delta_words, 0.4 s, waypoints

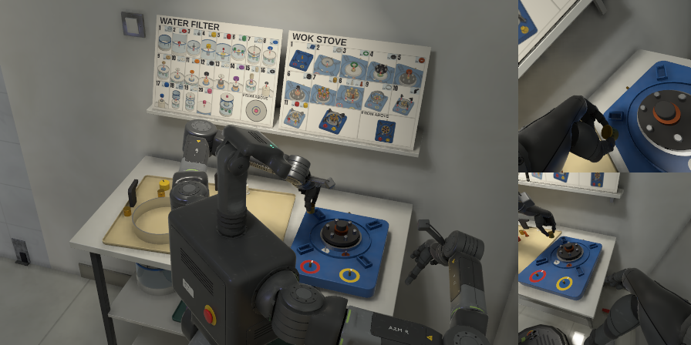R 411 1109 1199, -49 86 9, 36 11 92, 96, tips 15 -12 123, 21 106 124, 4 106 125, -13 107 122, -28 104 102. L 171 1171 1560, -1 100 2, -46 1 -89, 11, tips 15 -29 124, 16 -65 125, 7 -45 62, -10 -43 56, -22 -42 51. Base. Camera 1309, 0 56 83, 100 0 0

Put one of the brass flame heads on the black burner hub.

R right 0 L right 49 near 44 cw 5 close 11t501487496i502513496m500500500r500500500l501501501 B500500500
